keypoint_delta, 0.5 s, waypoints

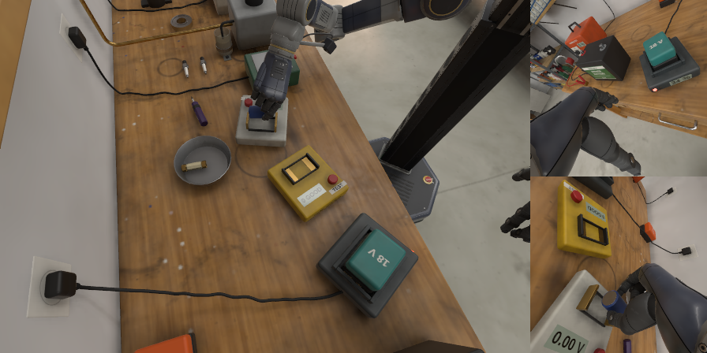R -4 530 464, -34 94 3, -9 0 -100, 13, tips 16 28 124, 15 67 125, 7 45 63, -10 43 56, -22 42 51. L 452 455 178, 0 100 0, 49 0 87, 96, tips 15 12 123, 21 -106 124, 4 -106 125, -13 -107 122, -28 -104 102. Camera 627, -1 89 45, 100 1 0

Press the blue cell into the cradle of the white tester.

R509507499485494490487494516t502524492i504477492m500500501r500500500l500500500 L501500500499500501499499501
